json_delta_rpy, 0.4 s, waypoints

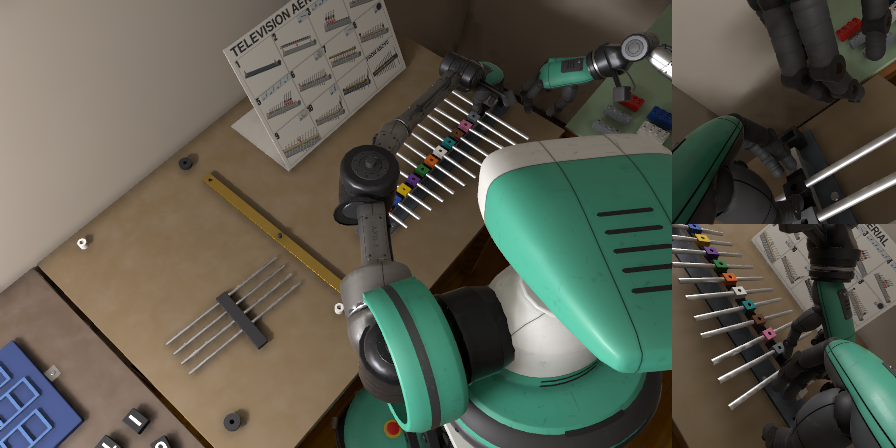R 503 -307 922, 5 6 -100, 54 84 7, 30, tips 15 24 124, 24 69 126, 6 69 126, -10 41 66, -21 39 60. L 589 -228 873, 2 -10 -99, -50 86 -10, 24, tips 15 -29 124, 23 -67 125, 6 -69 125, -10 -41 62, -22 -40 55. Base. Camera -100 360 1835, 46 -16 -87, -33 -95 0

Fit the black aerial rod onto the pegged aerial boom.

{"right": {"position": {"x": -73.1, "y": 100.9, "z": -12.5}, "rotation": {"roll": 0.1, "pitch": 0.6, "yaw": 18.7}, "thumb": {"thumb_x": 0.2, "thumb_y": 0.0, "thumb_z": 0.0}, "index": {"index_x": 0.0, "index_y": 0.1, "index_z": 0.0}, "middle": {"middle_x": 0.0, "middle_y": 0.1, "middle_z": 0.0}, "ring": {"ring_x": 0.0, "ring_y": 0.1, "ring_z": 0.1}, "little": {"little_x": 0.2, "little_y": 0.0, "little_z": 0.0}}, "left": {"position": {"x": -0.8, "y": 8.5, "z": 24.7}, "rotation": {"roll": 0.0, "pitch": -0.1, "yaw": -0.1}, "grip": 0.34, "thumb": {"thumb_x": -0.4, "thumb_y": 6.7, "thumb_z": 0.7}, "index": {"index_x": -0.1, "index_y": 0.1, "index_z": 0.0}, "middle": {"middle_x": 0.1, "middle_y": 0.8, "middle_z": 0.1}, "ring": {"ring_x": 0.0, "ring_y": 0.2, "ring_z": 2.4}, "little": {"little_x": 1.0, "little_y": 1.0, "little_z": 4.0}}, "base": {"forward": -0.1, "left": 0.2, "turn_left": 0.0}}
